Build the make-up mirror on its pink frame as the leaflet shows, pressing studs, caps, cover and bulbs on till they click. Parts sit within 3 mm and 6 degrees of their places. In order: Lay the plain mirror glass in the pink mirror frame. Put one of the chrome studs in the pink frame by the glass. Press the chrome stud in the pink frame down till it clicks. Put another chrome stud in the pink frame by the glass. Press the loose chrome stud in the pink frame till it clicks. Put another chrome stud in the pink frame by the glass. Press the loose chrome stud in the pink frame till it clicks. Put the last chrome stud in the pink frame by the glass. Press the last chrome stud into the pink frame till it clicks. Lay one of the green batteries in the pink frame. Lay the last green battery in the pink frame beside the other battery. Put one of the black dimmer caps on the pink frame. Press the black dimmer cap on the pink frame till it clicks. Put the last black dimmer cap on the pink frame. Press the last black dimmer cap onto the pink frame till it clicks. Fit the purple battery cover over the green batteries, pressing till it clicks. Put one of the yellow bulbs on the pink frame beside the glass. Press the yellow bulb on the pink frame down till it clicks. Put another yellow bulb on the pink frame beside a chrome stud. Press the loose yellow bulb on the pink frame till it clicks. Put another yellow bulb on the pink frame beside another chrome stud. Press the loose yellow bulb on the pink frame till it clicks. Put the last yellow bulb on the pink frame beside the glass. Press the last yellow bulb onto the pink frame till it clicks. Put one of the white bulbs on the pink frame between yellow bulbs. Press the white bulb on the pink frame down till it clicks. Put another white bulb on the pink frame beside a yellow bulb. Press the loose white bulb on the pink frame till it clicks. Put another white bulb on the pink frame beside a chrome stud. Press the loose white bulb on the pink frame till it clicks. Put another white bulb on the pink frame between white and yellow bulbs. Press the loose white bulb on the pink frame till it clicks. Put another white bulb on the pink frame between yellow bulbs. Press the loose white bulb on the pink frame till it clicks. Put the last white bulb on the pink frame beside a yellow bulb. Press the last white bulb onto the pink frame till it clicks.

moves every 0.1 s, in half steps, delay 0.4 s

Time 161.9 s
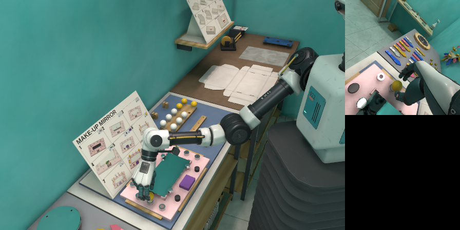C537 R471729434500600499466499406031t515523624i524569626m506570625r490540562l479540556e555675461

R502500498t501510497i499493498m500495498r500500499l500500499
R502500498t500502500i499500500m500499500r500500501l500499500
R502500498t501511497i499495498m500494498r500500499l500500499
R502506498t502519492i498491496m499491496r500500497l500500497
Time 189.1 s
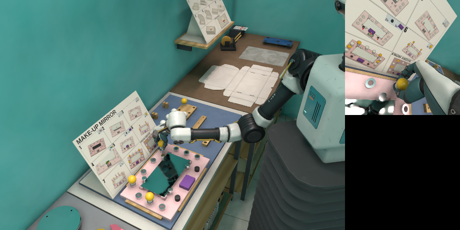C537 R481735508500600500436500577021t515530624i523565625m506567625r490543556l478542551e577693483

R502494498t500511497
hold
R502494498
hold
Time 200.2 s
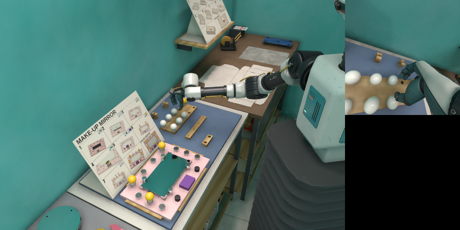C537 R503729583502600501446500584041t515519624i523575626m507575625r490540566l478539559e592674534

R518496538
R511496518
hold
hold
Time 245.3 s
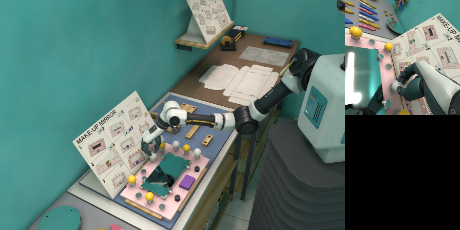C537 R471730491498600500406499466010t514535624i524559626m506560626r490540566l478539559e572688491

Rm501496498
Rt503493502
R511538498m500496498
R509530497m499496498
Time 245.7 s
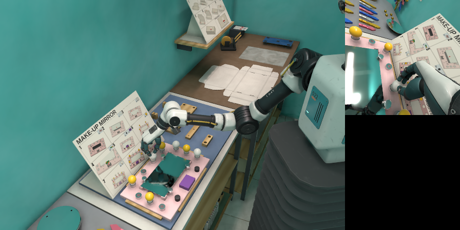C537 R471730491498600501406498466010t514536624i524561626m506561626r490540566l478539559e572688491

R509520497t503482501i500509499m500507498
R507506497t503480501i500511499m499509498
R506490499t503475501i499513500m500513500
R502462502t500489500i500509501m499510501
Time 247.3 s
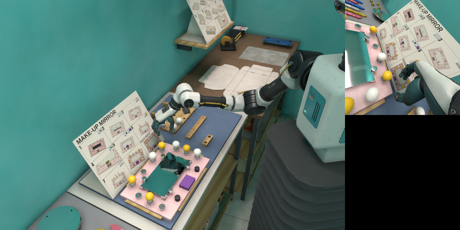C537 R486724522499600499402499480042t515518625i524575625m506575626r490540566l478539559e589684521

R537510588502512500500
R533508579500512500500
R526506559500510500500
R519504542502508500500
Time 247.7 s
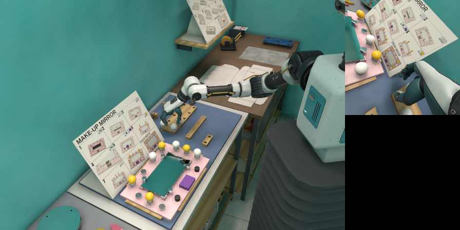C537 R495726542500600499401500490042t515518625i524575625m506575626r490540566l478539559e599673537

R512502524
hold
hold
hold
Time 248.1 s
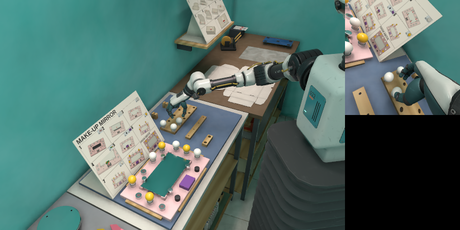C537 R502728558500600500400500498042t515518625i524575625m506575626r490540566l478539559e604664546

hold
hold
hold
hold
R498514498500500498500
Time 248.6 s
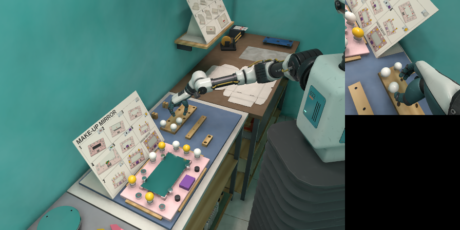C537 R503729562499600500400499500042t515518625i524575625m506575626r490540566l478539559e605662547

R498530498
R499540496
R501536496500498500500
R502528498
R502518498500500500500
R500508498
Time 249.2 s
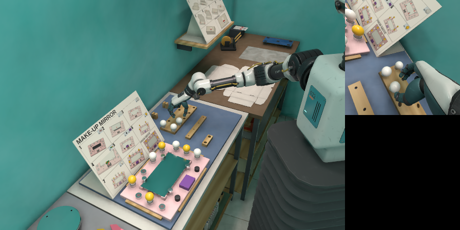C537 R503732562500600500400500500042t515518625i524575625m506575626r490540566l478539559e603666544

R500502498t500506500i500495500m500494500
hold
R500496498500502500500t500506500i500495500m500494500
Rt500505500i500494500m500494500
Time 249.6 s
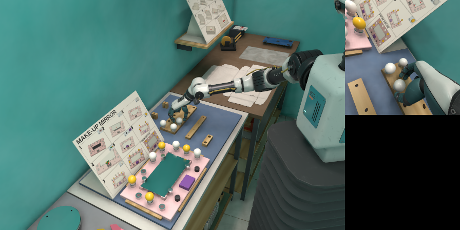C537 R503739562500600500400500499042t515518625i524575625m506575626r490540566l478539559e602670540

Rt500500499m500499500
Rt500502499i500499500m500498499
Rt501509498i499498499m500497498
Rt501515497i499496499m500494498r500500497l501500497
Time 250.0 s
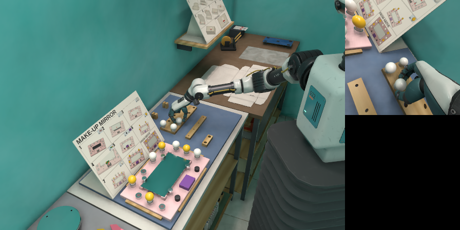C537 R503740562501600500400501500032t515523625i524570626m506570626r490540566l478539559e601671540

R501484496t501517496i499493498m500493497
R501464494r500500497
R491442484502496500500t501514497m499492498r500500497l501500498
R472426463500488500500r500500497l501500498
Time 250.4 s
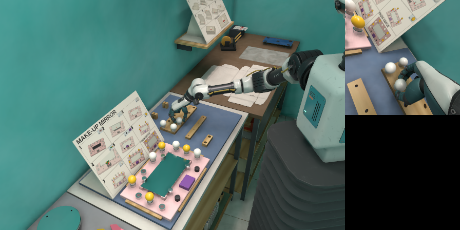C537 R503740562501600500400501500031t515523624i524568626m506569625r490540566l478539559e601671540

R458422442500482500500l500500498
R448428426500478500500r500500497l500500498
R446444413502478500500
R446460405500478502500r500501497l500501498
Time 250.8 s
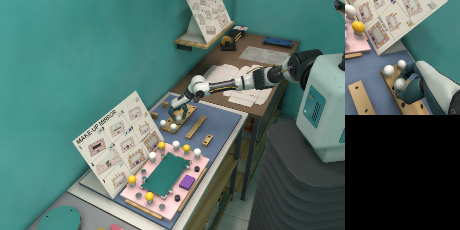C537 R502734561500600500400500499028t515525624i524568625m506568625r490540562l479539556e602668543

R446474401500478502500
R446486401500478502500
R445494401500480502500r499501499l500501499
R445498399500480502500
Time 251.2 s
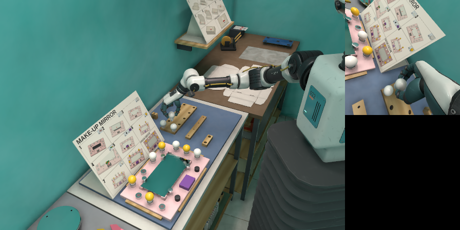C537 R492720547500600501401500485028t515525624i524568625m506568626r490540559l479539554e595669540

R445500399500480502500
R447504399500480502500r500502499l500501499
R449508398500480502500
R455512399500480500500
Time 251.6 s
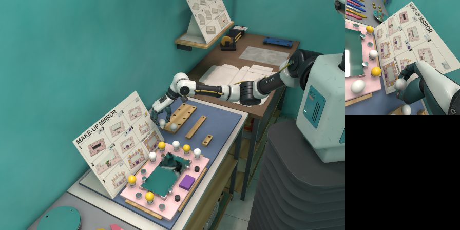C537 R480717527499600500405499470028t515525624i524568625m506568626r490541557l479540552e582679524

R461518398500480500500
R470524395502480500500
R481530401502480500500
R489534411500480500500
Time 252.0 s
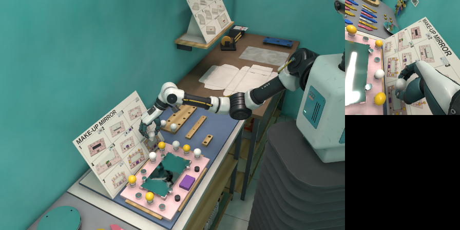C537 R469718506498600499410498456028t515525624i524568625m506568626r490543556l478542551e568682505

R498530433500484498500
R502524452500488498500
R503514472
R502508486500498500500
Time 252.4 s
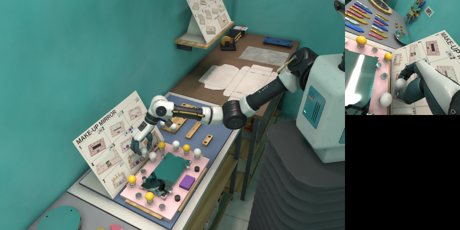C537 R462724484499600500418499443028t515525624i524568625m506568626r490543556l478542551e559680488

hold
hold
hold
hold
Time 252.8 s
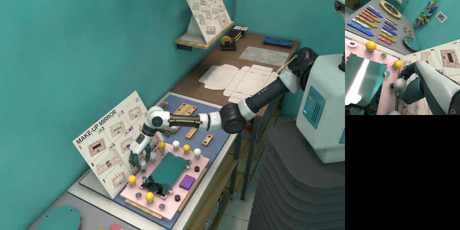C537 R461730474500600500423500436028t515525624i524568625m506568626r490543556l478542551e557678482

hold
R504496501
hold
R504496501
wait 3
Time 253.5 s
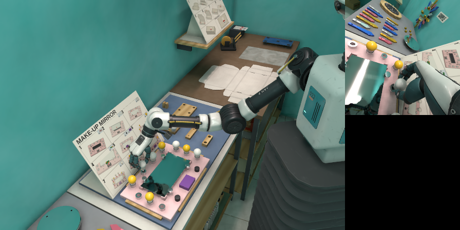C537 R461731473500600500423500436028t515525624i524568625m506568626r490543556l478542551e557678481

R502498498
R503500496
R503502496
R505504497
R504506499t500514497m501493497
R502508498
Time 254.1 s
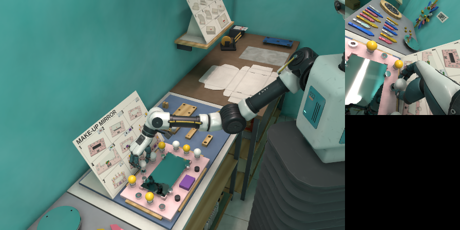C537 R461731474500600500423500436028t515525624i524568625m506568626r490543556l478542551e557678482

R502508498
R502508498
R502506498
hold
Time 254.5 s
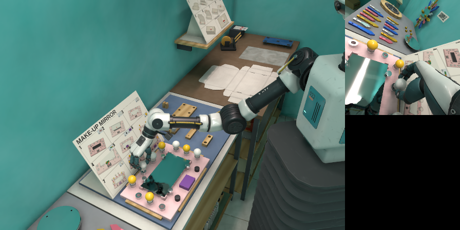C537 R461732473500600500423500436028t515525624i524568625m506568626r490543556l478542551e557679481

hold
hold
R502496498500498500500t501507499i499497499m500496499
Rt501500500i500499500m500499500
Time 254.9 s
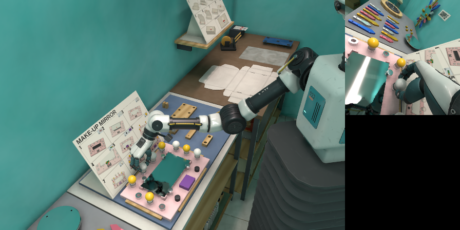C537 R461735473500600500423500436028t514525624i524568625m507568625r490543556l478542551e557678481

Rt500498500i500502500m500502500
R502492498t500496500i500504500m500505500
R502484498i500504500
R502476498502502502500i500503500
R502472500i500502500r500499502l500499501
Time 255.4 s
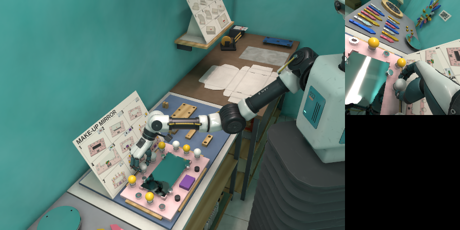C537 R461735473500600500424500435030t515523625i524568625m507569625r490543556l478542551e556678481

R502470498500500500500t501508500i499494500m499494500r500497510l501497509
R500476498t501514500i499488500m499488500
R500484498m500488500
Rt500507498i500497499m500497499l500500502
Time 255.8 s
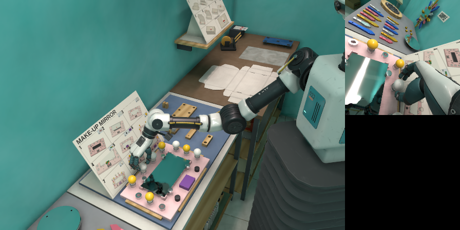C537 R461732473499600500423500436037t514520625i524572625m507573625r490543556l478542551e557678481

R502498498t502523491i499489496m500489495r500501498l500501498
Rt500508497i500496499m500495498r500501500l500500499
R502500498t502522491i498487496m499487495r500500498l500500498
Rt504529482i497483493m499484492r500500497l501500497
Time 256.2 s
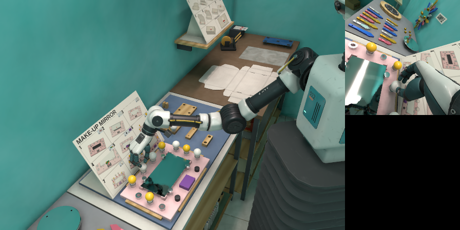C537 R461728473500600500423500436014t515533625i523562625m506562626r490540566l479539560e557678482

R502500498t499489505i501503502m500504503r500500501l500500501
R504506499t500488505i501504502m502506504r500500501l500500501
R504514499t499483506m503511505r500500502l500500502
R508520499t499485505m501505502r500500502l500500501
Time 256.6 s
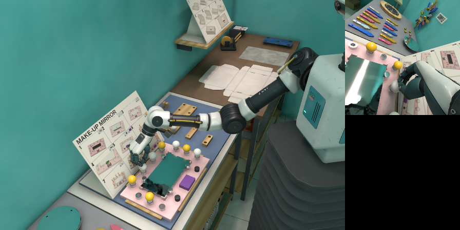C537 R461729473500600500423500436000t516547619i523555623m506554622r490540564l478539558e557678482

R510528500t499483505m500502501
R512534502t499481505r500500501
R512540502t499479506
R512544502t499476507
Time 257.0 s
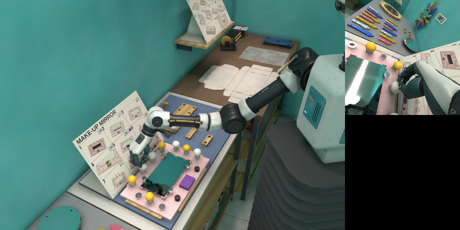C537 R461729473499600500423499436000t516546620i524559625m506558625r490540565l478539558e557678482

R514548502t499472507
R515548505t498469508
Rt497464508
Rt496461509
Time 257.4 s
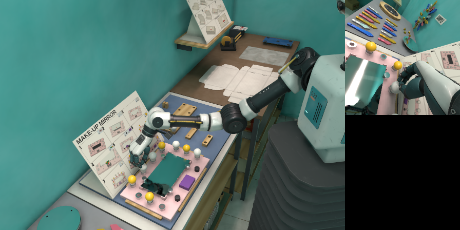C537 R460730473497600499423498436000t516547619i524559625m506560626r490540566l478539559e556678482

Rt496459509
Rt496458508
R517540509t496456507
R517532509t495454506
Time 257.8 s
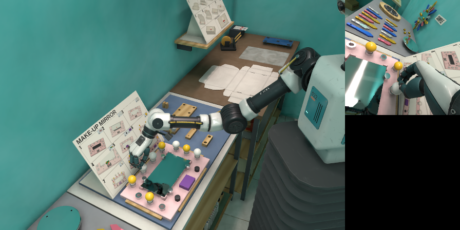C537 R460731472497600499423497436000t518549618i524560625m506560626r490540566l478539559e556678481

R516522511t496442503i500510500m500510500
R514510513
R518496515t497443501i500511500m500511500
R521484520t498448498i500509500m500508500
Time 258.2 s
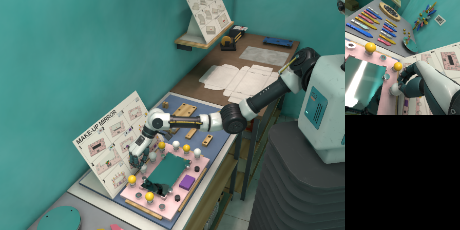C537 R460730472497600498423496436000t517547620i524559625m506560626r490540566l478539559e556678481

R515454529500506502500t500505499i500506500
R530458558500512500500t501524501
R544470583498514500500t502527502
R548476596498514500500t500516500
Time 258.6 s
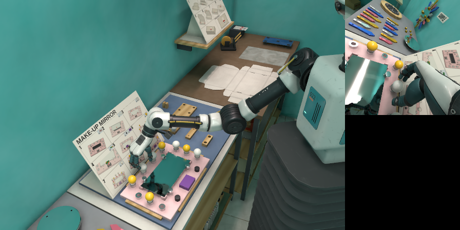C537 R462730474500600500423500436060t514496624i524570625m506570626r490540566l478539559e557678482

R549482600498516500500
R550486598500516500500
R550488598500516500500t500501500
R550488598500514500500
